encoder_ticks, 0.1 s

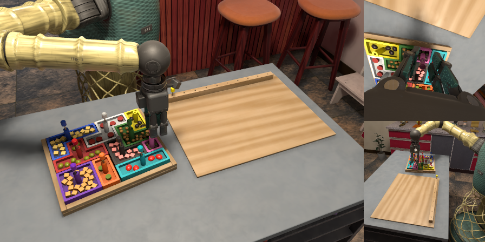R joints 124 65 59 117 -78 -85 -17, 637 -356 115, 0 -1 -100, 90 -43 1, 32. Torso joints 560. Base. Camera 1127 -778 748, -49 53 -69, 73 69 2
3463,2788,2722,3376,1161,1078,1851,32,560,0,0,2048

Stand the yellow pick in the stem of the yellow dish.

3472,2787,2725,3374,1169,1070,1849,32,560,0,0,2048
